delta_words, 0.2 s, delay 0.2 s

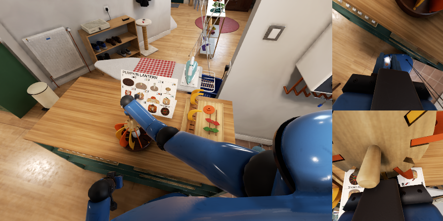R -198 767 530, 2 97 26, -100 0 7, 10. L -253 792 153, -5 93 37, 99 0 13, 22. Base. Camera 1741, 0 80 60, 100 0 0

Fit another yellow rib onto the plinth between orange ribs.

R down 3 tipaway 0 open 12 L away 1 tipaway 0 B500500500
